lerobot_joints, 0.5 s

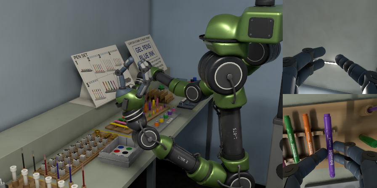R joints 10 45 61 42 -106 88, 725 -258 914, 9 1 -100, 4 -100 -1, 8, tips 0 -12 145, 12 13 147, -12 13 146. L joints 39 -17 142 -18 29 42, 278 387 1347, -22 2 98, 95 23 21, 16, tips 0 17 145, 12 -16 146, -12 -16 147. Torso joints 575. Base. Camera -247 1141 1545, 53 -79 -30, -83 -56 0
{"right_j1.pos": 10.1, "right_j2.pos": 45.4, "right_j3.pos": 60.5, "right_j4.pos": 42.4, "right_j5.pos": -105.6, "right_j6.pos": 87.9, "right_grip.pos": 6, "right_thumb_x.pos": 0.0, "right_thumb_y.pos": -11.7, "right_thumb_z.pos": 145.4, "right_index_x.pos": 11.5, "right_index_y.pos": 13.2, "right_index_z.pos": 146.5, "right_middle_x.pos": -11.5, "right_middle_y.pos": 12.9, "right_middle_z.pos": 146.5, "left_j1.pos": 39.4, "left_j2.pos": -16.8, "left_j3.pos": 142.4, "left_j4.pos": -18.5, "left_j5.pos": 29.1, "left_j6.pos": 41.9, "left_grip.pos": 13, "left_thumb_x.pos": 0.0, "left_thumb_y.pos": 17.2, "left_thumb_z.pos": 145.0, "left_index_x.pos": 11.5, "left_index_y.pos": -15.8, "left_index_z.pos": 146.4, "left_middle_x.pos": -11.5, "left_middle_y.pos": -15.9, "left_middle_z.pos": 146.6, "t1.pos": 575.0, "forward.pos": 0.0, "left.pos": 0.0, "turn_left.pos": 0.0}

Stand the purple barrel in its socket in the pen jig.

{"right_j1.pos": 24.8, "right_j2.pos": 15.5, "right_j3.pos": 105.3, "right_j4.pos": 58.8, "right_j5.pos": -96.8, "right_j6.pos": 63.6, "right_grip.pos": 0, "right_thumb_x.pos": 0.0, "right_thumb_y.pos": -9.0, "right_thumb_z.pos": 144.2, "right_index_x.pos": 11.5, "right_index_y.pos": 11.2, "right_index_z.pos": 145.8, "right_middle_x.pos": -11.5, "right_middle_y.pos": 11.6, "right_middle_z.pos": 145.8, "left_j1.pos": 39.4, "left_j2.pos": -16.7, "left_j3.pos": 142.4, "left_j4.pos": -18.5, "left_j5.pos": 29.0, "left_j6.pos": 42.0, "left_grip.pos": 13, "left_thumb_x.pos": 0.0, "left_thumb_y.pos": 17.4, "left_thumb_z.pos": 145.1, "left_index_x.pos": 11.5, "left_index_y.pos": -16.1, "left_index_z.pos": 146.5, "left_middle_x.pos": -11.5, "left_middle_y.pos": -16.1, "left_middle_z.pos": 146.7, "t1.pos": 574.9, "forward.pos": 0.0, "left.pos": 0.0, "turn_left.pos": 0.0}
